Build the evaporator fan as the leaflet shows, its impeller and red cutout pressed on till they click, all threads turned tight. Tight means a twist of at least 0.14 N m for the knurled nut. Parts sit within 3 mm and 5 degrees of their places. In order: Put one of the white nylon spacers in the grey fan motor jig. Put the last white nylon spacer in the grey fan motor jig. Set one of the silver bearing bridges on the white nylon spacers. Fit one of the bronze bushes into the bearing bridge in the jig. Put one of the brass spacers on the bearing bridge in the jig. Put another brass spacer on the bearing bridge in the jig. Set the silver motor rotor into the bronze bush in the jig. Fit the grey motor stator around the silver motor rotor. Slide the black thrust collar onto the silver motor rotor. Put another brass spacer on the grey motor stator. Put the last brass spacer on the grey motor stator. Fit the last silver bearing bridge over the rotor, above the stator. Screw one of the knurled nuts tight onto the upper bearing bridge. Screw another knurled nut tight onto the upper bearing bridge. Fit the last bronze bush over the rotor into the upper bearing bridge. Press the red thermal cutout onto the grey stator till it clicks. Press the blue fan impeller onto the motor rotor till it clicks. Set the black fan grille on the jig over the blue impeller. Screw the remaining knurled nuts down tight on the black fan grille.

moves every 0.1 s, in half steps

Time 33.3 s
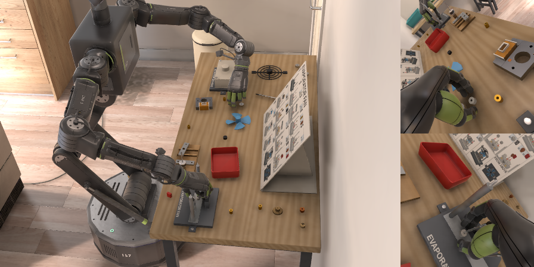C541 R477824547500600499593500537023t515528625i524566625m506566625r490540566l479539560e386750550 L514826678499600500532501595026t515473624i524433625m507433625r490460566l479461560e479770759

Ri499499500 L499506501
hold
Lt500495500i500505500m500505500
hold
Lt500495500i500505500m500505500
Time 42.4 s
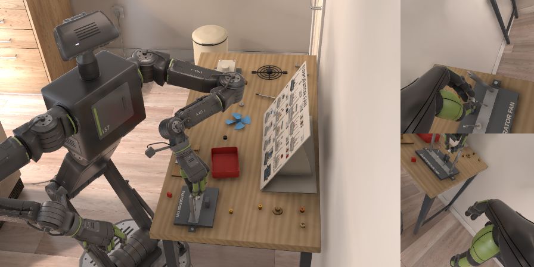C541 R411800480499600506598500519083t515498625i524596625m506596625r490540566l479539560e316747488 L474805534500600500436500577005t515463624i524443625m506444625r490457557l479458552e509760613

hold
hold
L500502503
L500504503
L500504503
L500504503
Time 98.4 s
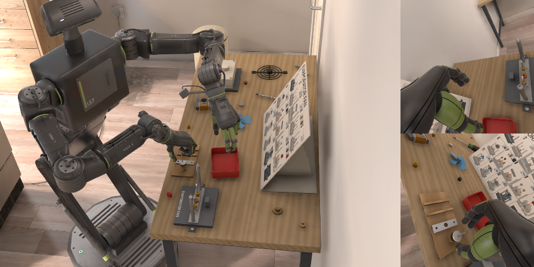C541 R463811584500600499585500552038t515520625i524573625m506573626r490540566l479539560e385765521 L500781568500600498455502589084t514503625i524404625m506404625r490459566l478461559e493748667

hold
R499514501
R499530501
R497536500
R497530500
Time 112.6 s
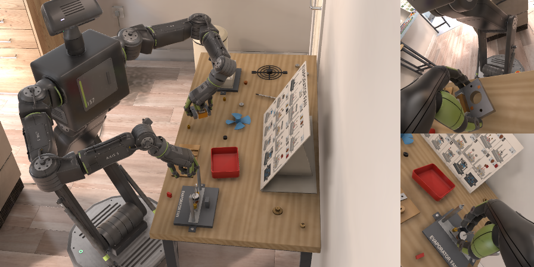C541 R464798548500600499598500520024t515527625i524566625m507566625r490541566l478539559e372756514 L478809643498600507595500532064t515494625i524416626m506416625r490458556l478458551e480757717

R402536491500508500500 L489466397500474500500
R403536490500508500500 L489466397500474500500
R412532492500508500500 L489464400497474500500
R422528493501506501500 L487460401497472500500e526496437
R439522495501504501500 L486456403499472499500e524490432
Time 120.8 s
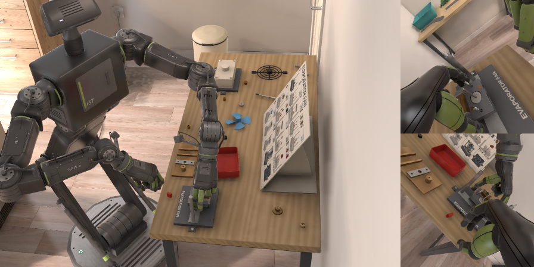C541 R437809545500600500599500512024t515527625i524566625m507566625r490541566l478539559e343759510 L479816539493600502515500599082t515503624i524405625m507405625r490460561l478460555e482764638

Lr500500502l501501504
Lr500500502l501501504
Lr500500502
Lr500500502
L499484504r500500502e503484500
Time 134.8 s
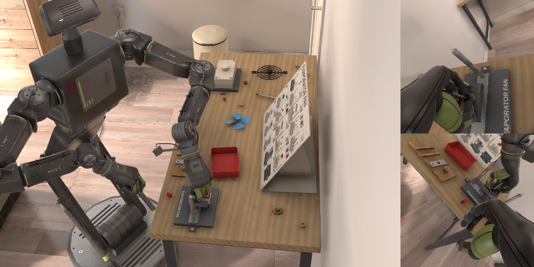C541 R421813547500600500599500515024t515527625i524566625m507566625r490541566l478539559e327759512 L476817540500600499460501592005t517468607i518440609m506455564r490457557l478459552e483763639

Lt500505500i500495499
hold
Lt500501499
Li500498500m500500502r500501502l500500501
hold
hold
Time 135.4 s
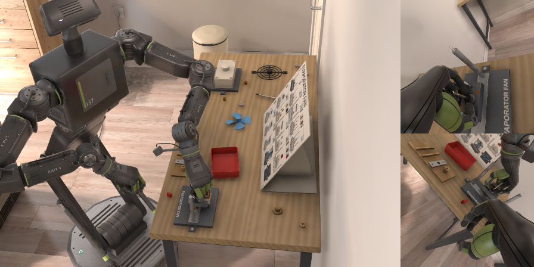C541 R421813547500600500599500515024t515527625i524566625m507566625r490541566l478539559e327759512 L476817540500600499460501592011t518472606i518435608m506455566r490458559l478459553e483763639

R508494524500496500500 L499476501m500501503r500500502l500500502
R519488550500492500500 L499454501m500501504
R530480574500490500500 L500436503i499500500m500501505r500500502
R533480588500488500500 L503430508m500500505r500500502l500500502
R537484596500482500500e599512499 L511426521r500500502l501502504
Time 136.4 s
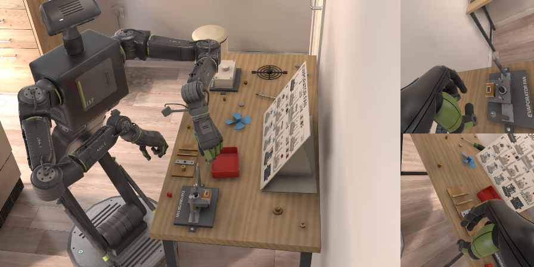C541 R439811589499600500587501549024t515527625i524566625m507566625r490541566l478539559e370766515 L487786554500600499463501593011t518472606i517435608m506457574r490459565l479461560e490749651

R541514595501484499500 L559466565500514500500r500501501
R542514596 L561472567500514500500
R542516596 L551478566
R541516595e585516570 L538482562r500500501
R541516592e577514573 L523488549
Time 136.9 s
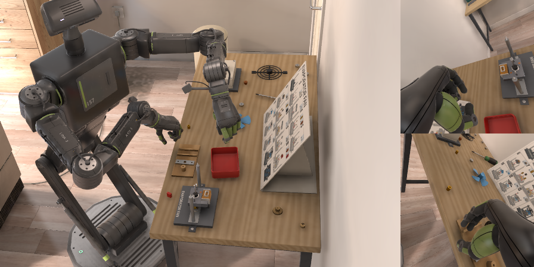C541 R451816615500600500585501553024t515527625i524566625m507566625r490541566l478539559e395772531 L501780571500600499470501595011t518472606i517435608m506457574r490460566l479461560e493748668

R542514590 L514490535
R541516592 L506494517
R541516589
R537514583
R534512575 L496498499
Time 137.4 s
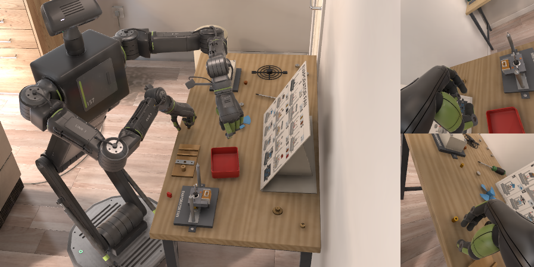C541 R462820637499600500585501553024t515527625i524566625m507566625r490541566l478539559e411776553 L503779574500600499470501595011t518472606i517435608m506457574r490459566l479461560e493748672

R525510558
R516506539
R506500520
R499498504500502500500
hold
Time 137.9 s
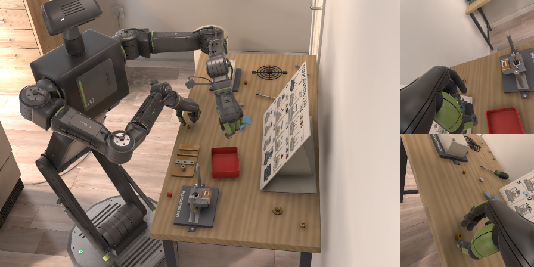C541 R466822646499600500585501552024t515527625i524566625m507566625r490541566l478539559e415778562 L503779574500600499470501595011t518472606i517435608m506457574r490459566l479461560e493748672

hold
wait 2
L496498499
R497498497 L494498497
hold
hold
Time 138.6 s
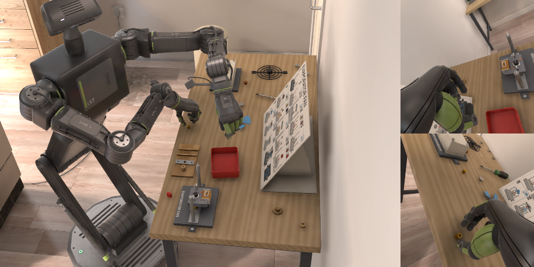C541 R466822646500600500585500552024t515527625i524566625m507566625r490541566l478539559e414778562 L502779574500600499470501595011t518472606i517435608m506457574r490459566l479461560e493748672

hold
R496512499
R496526499
R496526499499500499500e487528505
R497514500e489526506
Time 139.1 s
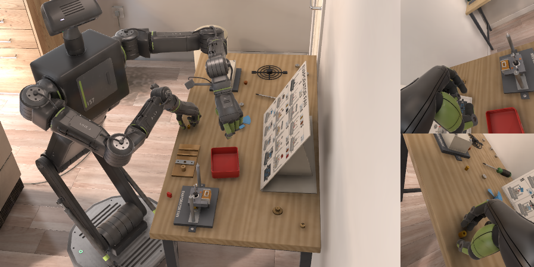C541 R466826646500600500585500552024t515527625i524566625m507566625r490541566l478539559e413781562 L502779574500600499470501595011t518472606i517435608m506457574r490459566l479461560e493748672

R497506500e492518503
Re497506500
hold
Rt500505500i500495500m500495500
hold
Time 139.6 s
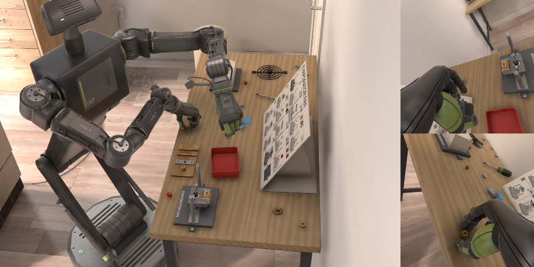C541 R466827646500600499585500552019t515529625i524564625m507564625r490541566l478539559e412783563 L502779574500600499470501595011t518472606i517435608m506457574r490459566l479461560e493748672

Rt500505500i500495500m500495500
Rt500505500i500495500m500495500
Rt500505500i500495500m500495500
Rt500505500i500494500m500494500
Rt500505500i500494500m500494500
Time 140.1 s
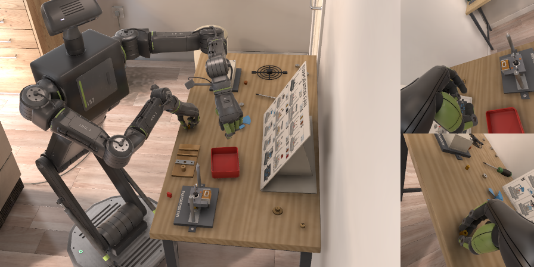C541 R466827646500600499585500552005t515536625i524556626m507556626r490541566l478539559e412783563 L502779574500600499470501595011t518472606i517435608m506457574r490459566l479461560e493748672

Rt500501500m500494500
Rt500505498i499498499m500498499
Rt501510496i498497498m499498497r500500497l501500498
Rt501514495m499498497
Rt501511496i499496498m499496497l501501497
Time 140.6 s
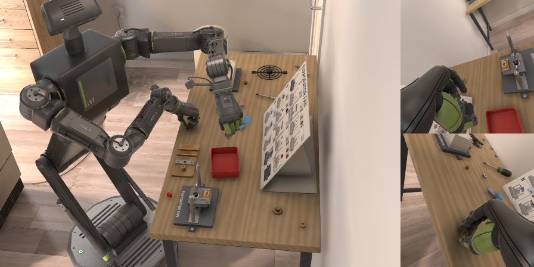C541 R466827646500600499585500552002t515538624i524556626m506556625r490540564l479539557e412783563 L502779574500600499470501595011t518472606i517435608m506457574r490459566l479461560e493748672

Rt501510497i499493498m500494498r500500497
Rl501500498
Rr500500497l500500498
hold
Ri498495498m500495498r500501497l500500498 Lt500502504i500496506m500500504
Lt500513514i498484515m499497521
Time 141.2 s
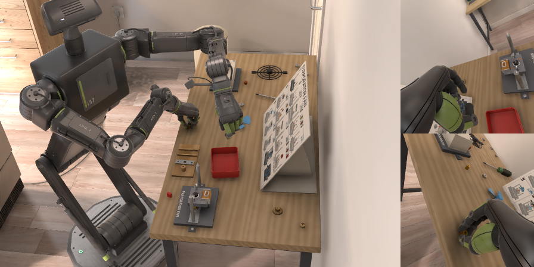C541 R466827646500600499585500552002t515538624i524555626m506555625r490540560l478540554e412783563 L502779574500600499470501595011t518472606i517434608m506457574r490459566l479461560e493748672

Rr500501497l500501498 Lt501527518i502470517m498476542
Lt499534512i505468509m500445544
Lt499528503i506478501m501446528
Rr500501499l500501499 Lt497515498i505490498m502460508
Lt498506499m501483500
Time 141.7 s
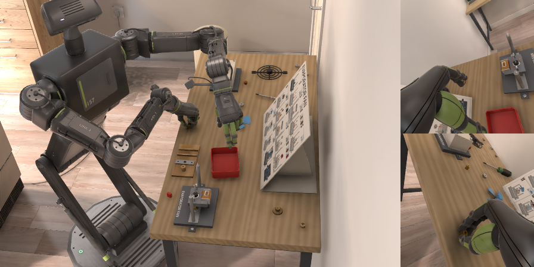C541 R466827646500600499585500552002t515538624i523555626m507555626r490542557l478541552e412783563 L502779574500600499470501595096t517510623i522395624m506401626r490459566l479461560e493748672

hold
hold
hold
hold
R497474497 L497506524500504500500t500490501i501504500m500506500
R497452492 L496516548500508500500t500484501i501510500m500513500
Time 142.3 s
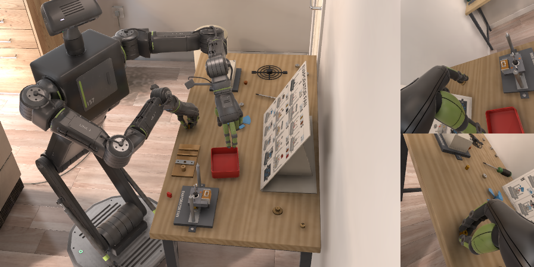C541 R466825645500600499585500552002t515538624i523555626m507555626r490542557l478542551e413782563 L502780575500600499471501596096t515510624i523400626m506395625r490459566l479461560e493748674

R493448472501496499500 L496524572500510500500t500485501m500513500e495510577
R488456445500494500500 L497528586500514500500t500488500m500512500
R485462421500494500500e477474427 L497532595500516500500t500487500i500507499m500512500
R483466409500492500500e468464416 L497534595500516500500t500486500i500510500m500512500
R483468400500492500500e460464414 L496534596503516500500t500488500i500511500m500512500
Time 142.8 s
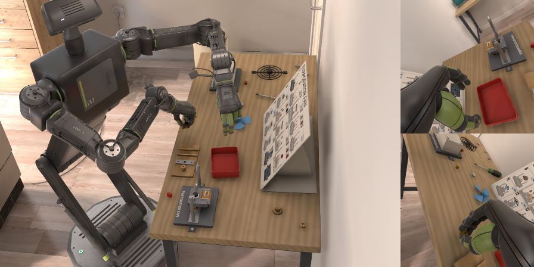C541 R463814630501600500583500556002t515538624i523555626m507555626r490542557l478542551e408775547 L503789598500600498483502599056t515487624i524414626m506416625r490459566l479461560e490752698

R483468400501492501500 L496534596503516500500t500490500i500511500m500512500
R482468405501490501500 L497534598500516500500t500491500i500512500m500512500
R483464403500492500500 L497534601500516500500t500493500i500512500m500510500
R483462406500498500500 L496534599501514501500t500498500i500506500m500505500
R485460404500504500500 L497534598501514501500t500501500m500501500
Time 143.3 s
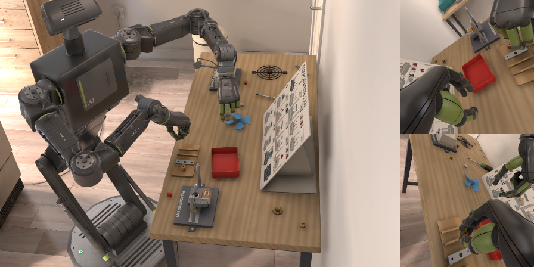C541 R459805603501600500579499561002t515538624i523555626m507555626r490542557l478542551e393768528 L503798625500600499497501600028t515474625i524431626m506432625r490459566l479461560e478752721

R486458406499508501500 L498534596500516500500t500496499i499503499m500502499r500500499l500500499
R486454406499508501500 L498534596501516499500t500498500i500503500m500501500r500501500l501500500
R486454409500508500500 L497534598503516500500t500497499i500503499m500502499r500500499l500500499
R486456409500510500500 L497534598501516501500t500495499i500504500m500503500r500500497l500500497
R492458406501510501500e448472471 L499534599500516500500t500501500i500499500m500500501r500500501l500500501
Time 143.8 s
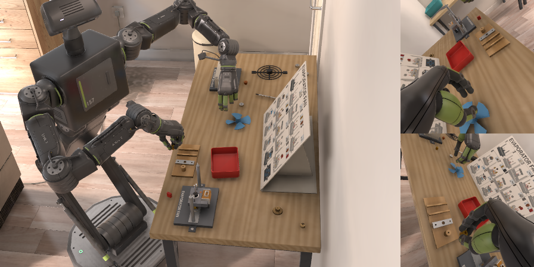C541 R456795581501600500583499556002t515538624i523555626m507555626r490542557l478542551e378762517 L503807649499600499510501599023t515472624i524434625m506434625r490460565l479461559e465747735

R502464407501508501500 L498534596501518499500t500502501i500499501m500499501r500500501l500500501
R525480411501506499500 L498534596501518499500i500498500r500500502
R545502419501504499500 L498534596501516501500e471492520
R564520431501504499500 L498532591501514501500e479498514
R571532443 L498528579501514499500
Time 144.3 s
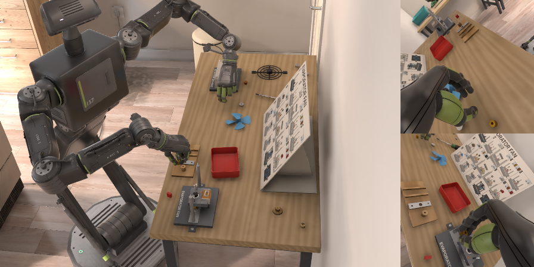C541 R465791555501600503586498550002t515538624i523555626m507555626r490542557l478542551e375760515 L503818678499600499526501597025t515473625i524434625m506434625r490460566l478461559e456744741

R565542453500502500500 L497520562501512499500
R549548464 L498514544
R526546481 L497506521500504500500
R507536493
R499520499 L497496500
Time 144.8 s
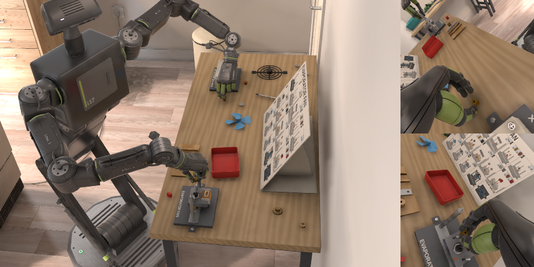C541 R476803547500600503587498550002t515538624i523555626m507555626r490542557l478542551e382765520 L504822688500600499532501595025t515473625i524433625m506434625r490460566l478461559e455743742

R497506500
hold
hold
hold
Rt502510497i499494498m499494497r500501499
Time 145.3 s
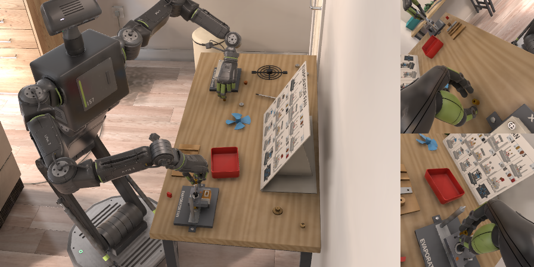C541 R476804548501600503587498550002t515538624i523555626m507555626r490542557l478542551e382766520 L504822688500600499532501595025t515473625i524433625m506434625r490460566l478461559e455743742

R497498500
R499502501497500500500
hold
R499500501497500500500
R499498499
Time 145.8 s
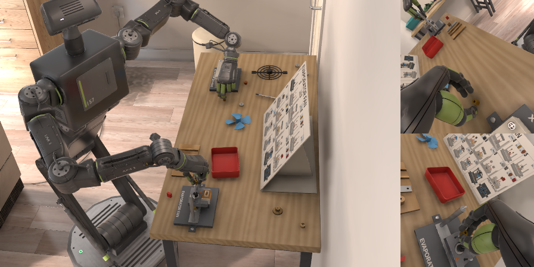C541 R476805548501600501587499550002t515538624i524555626m506554625r490543556l478542551e382766520 L504822688500600499532501595025t515473625i524433625m506434625r490460566l478461559e455743742

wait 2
R497498500
R497500500499500501500
R497504500
R496504499
R496504499
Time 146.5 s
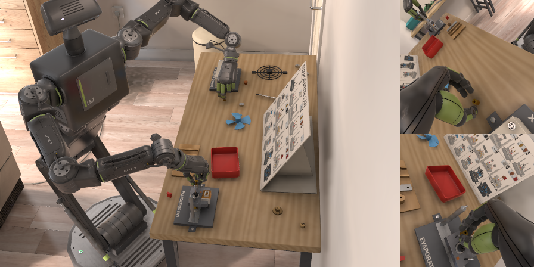C541 R476806548500600500587500550002t515538624i524555626m506554625r490543556l478542551e382766520 L504822688500600499532501595025t515473625i524433625m506434625r490460566l478461559e455743742

R497502500t500509498m500496498
R497502500
hold
hold
hold
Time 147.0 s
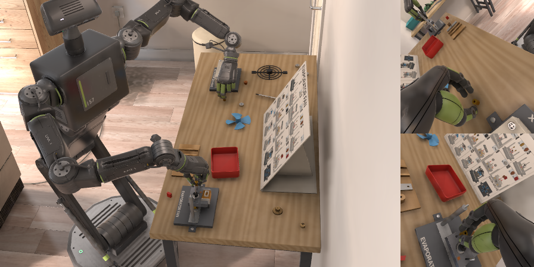C541 R476807548500600500587500550002t515537625i524555626m506555625r490543556l478542551e382766520 L504822688500600499532501595025t515473625i524433625m506434625r490460566l478461559e455743742

R497508500t501510497
R497518500
R497522500
R497518500e501504501
R497514500
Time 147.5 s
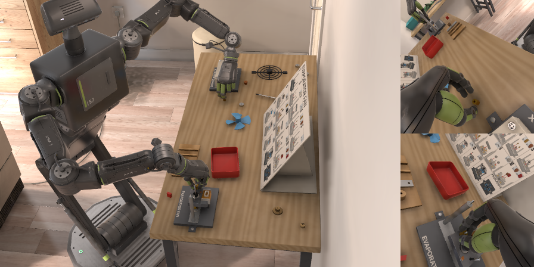C541 R476811548500600500587500550002t515537625i524555626m506555625r490543556l478542551e382768521 L504822688500600499532501595025t515473625i524433625m506434625r490460566l478461559e455743742

R496508499t501508497i499496498m500496498
R496504499t500503499i500499499m500499499
Rt500499500i500501500m500501500
Rt500497500i500503500m500503500
Rt500495500i500505500m500505500
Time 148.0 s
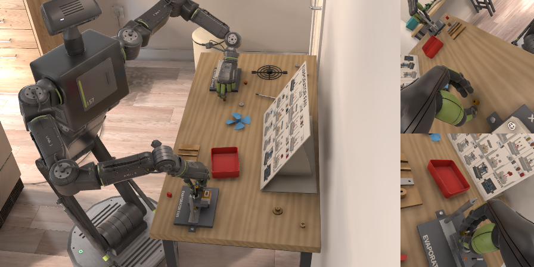C541 R476813548500600500587500550006t515536625i524557626m506556625r490543556l478542551e382768521 L504822688500600499532501595025t515473625i524433625m506434625r490460566l478461559e455743742

Rt500491500i500510500m500510500r500498504l501498503
Rt500494500i500507500m500508500r500499503l500499503
Rm500504500r500498507l501498505
Rr500500504l500499503
Rt500501500m500499500r500500504
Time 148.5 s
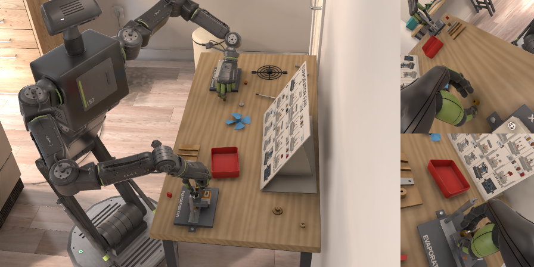C541 R476813548500600500587500550021t515529625i524565625m506565625r490541562l478540556e382768521 L504822688500600499532501595025t515473625i524433625m506434625r490460566l478461559e455743742

Rr500500502l500500502
Rr500500502
Rr500500502
Rr500500502l501500502
Rr500499501
L497500500
L496512499
L496524499
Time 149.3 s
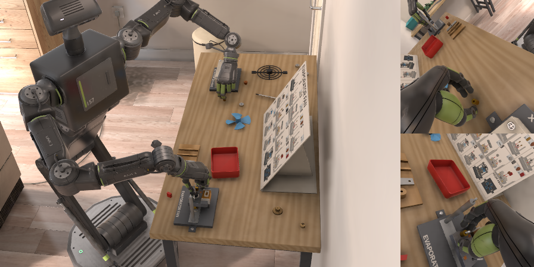C541 R476813548500600500587500550020t515529625i524565625m506564625r490540566l479539560e382768521 L504822688500600499532501595025t515473625i524433625m506434625r490460566l478461559e455743742

L497524500
L497516500
hold
hold
R497498500 L497498500t500494500i500504500m500505500
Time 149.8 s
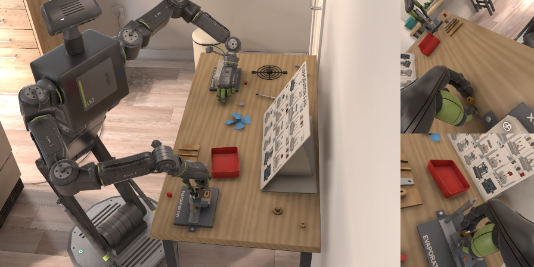C541 R476813548500600500587500550020t515529625i524565625m506564625r490540566l479539560e382768521 L504827688500600499532501595025t515473625i524433625m506434625r490460566l478461559e456744741

hold
Lt500494500i500504500m500505500
Lt500495500i500505500m500506500
Lt500495500m500505500
Lt500495500i500505500m500506500
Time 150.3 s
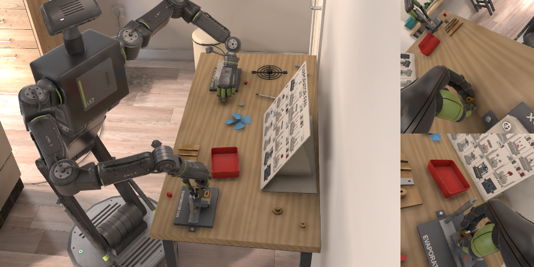C541 R476813548500600500587500550020t515529625i524565625m506564625r490540566l479539560e382768521 L504827688500600499532501595010t515466625i524439625m506441626r490460566l478461559e456744741

Lt500495500i500505500m500506500
Lt500500499i500505500m500501499
Lt499498499i500502500m500502499
Lt500493498i499501499m500503498r500500499
Lt501488497i499502499m500505498r500500497l501500497
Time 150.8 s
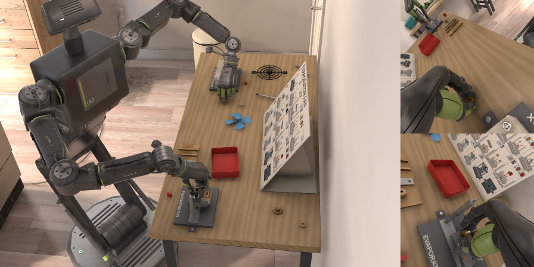C541 R476813548500600500587500550020t515529625i524565625m506564625r490540566l479539560e382768521 L504827688500600499532501595004t515464625i524444626m506445626r490460566l478461559e456744741

Lt501490497
Lr500500497
Lt500493498i499504498r500500497l501500498
Li499505498l500500498
Lr500500497l500500498
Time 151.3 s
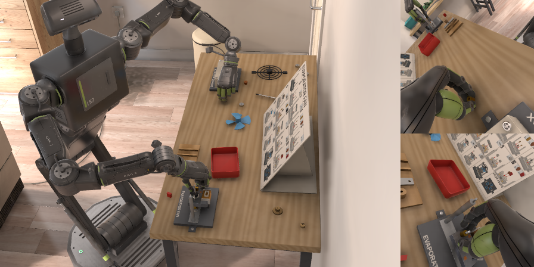C541 R476813548500600500587500550020t515529625i524565625m506564625r490540566l479539560e382768521 L504827688500600499532501595003t516462625i524443625m507445625r490460561l479461555e456744741

hold
R497494500 L496492499i499503499r500499498l500499498
R497472500 L497474497
R493448499 L494454492
R476432497 L486450468500494500500r500499499l500499499
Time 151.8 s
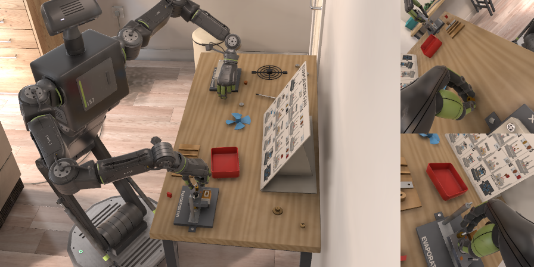C541 R476809548500600500587500549020t515529625i524565625m506564625r490540566l479539560e382766520 L504824688500600499532501595003t516462625i523443625m507445625r490459559l478460553e455743742

R455428496500496500500 L476456443500490500500
R436426496500492500500 L468464422500488500500
R425432499500492500500e445468471 L464470410500486500500
R416456515 L461474404500486500500
R409486534501500501500 L461474404500486500500
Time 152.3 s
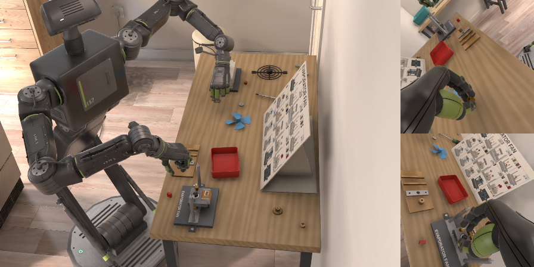C541 R459791548501600499585500553020t515529625i524565625m506564625r490540566l479539560e369759513 L495814667500600500521500598003t516462625i523443625m507445625r490459558l478459552e455742742

R414516549501504501500 L461474404500484500500
R423538554501508501500 L461474404500484500500
R421546550 L462472405499486501500
R415540542 L463472404499486501500
R413532529 L463474404500484500500
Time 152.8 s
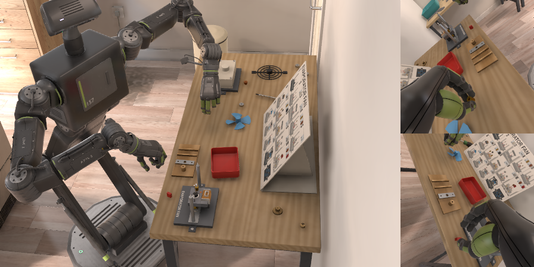C541 R437799561500600500587500550020t515529625i524565625m506564625r490540566l479539560e352763511 L485807641499600500508500600003t516462625i523443625m507445625r490459558l478459552e465747735

R416524518e426500497 L462474405499484499500
R432516509500498500500e441490500 L465472402499484499500
R454508506e459494500 L473472402500482500500e566528417
R478504504 L484474399499480501500
L493474398499478501500
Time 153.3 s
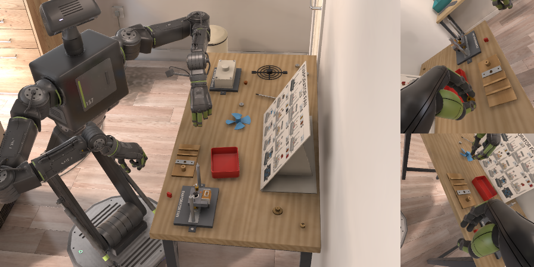C541 R422803564500600500586500551020t515529625i524565625m506564625r490540566l479539560e338763511 L477800614499600500493500600003t516462625i523443625m507445625r490459558l478459552e482756714

L497476400500476500500
R497498500 L500474400500476500500
L500474400499476499500t499492497i500504499m499504499r499499499
L499474401499476499500t499491497
L499474401500478500500e515490386
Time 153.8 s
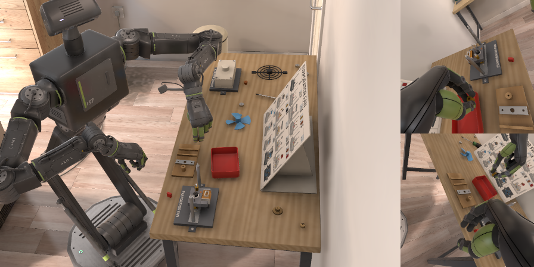C541 R422804564500600500586500551020t515529625i524565625m506564625r490540566l479539560e338763511 L477794587499600500471499596002t515462624i524443626m506445626r490458557l478459552e492759683

L501474401500478500500t499493498m500504498
L501476401499478499500t500492498
L500480400499476499500t501492497i498505498r500499499l500500499
L497488400499476499500t501491497i498506498m500504498
L494500400499474499500l500499499
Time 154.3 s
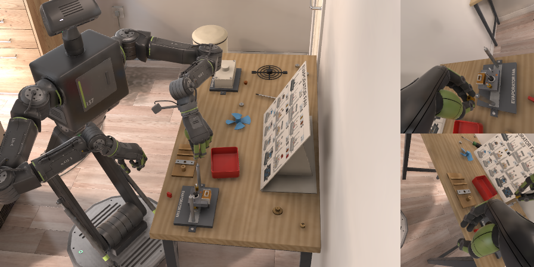C541 R422804564500600500586500551020t515529625i524565625m506564625r490540566l479539560e338763511 L477789562499600501453499588001t515460624i524443626m506446625r490457557l478459552e490756653

L489516403499472499500
L486532409500472500500r500500499e455502401
R500498503 L487546423500476500500
L490550440499482499500
L494550468499488499500
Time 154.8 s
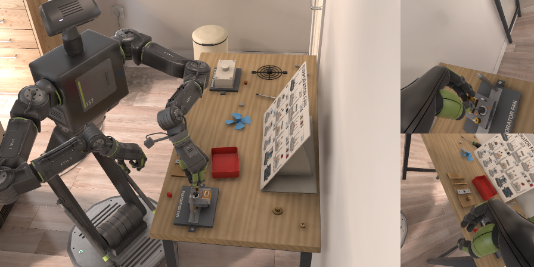C541 R422804564500600500586500551020t515529625i524565625m506564625r490540566l479539560e338763511 L474798536499600501433499574001t515460624i524443626m506446625r490457556l478458551e478758629

L500540492
L500522503t501493498m500502499
Lt501495499
Lr500500501l501501501
Lt501494498i499505498
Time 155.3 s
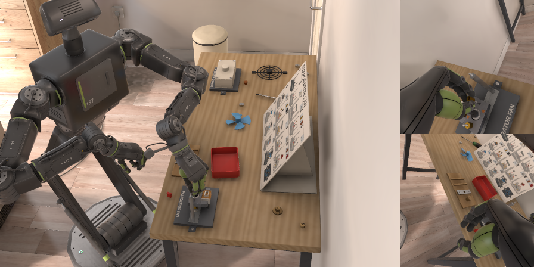C541 R422804564500600500586500551020t515529625i524565625m506564625r490540566l479539560e338763511 L474804534499600500431499572002t515461624i524443626m506446625r490457556l478458551e477761627

Lm500501500
L500498503
R502498504 L502498504
R502498507 L503498506
hold
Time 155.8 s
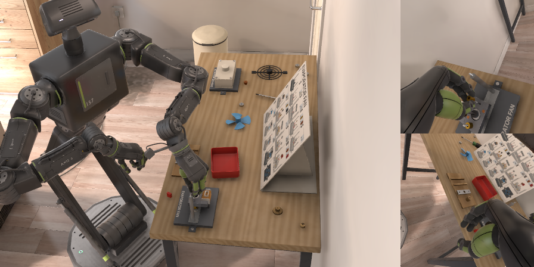C541 R423804564500600500586500551020t515529625i524565625m506564625r490540566l479539560e339763511 L474804534499600501431499572001t515461624i524443625m506446626r490457557l478459552e477761628

hold
hold
L499502504497500497500
L497504506496500496500
L497504506
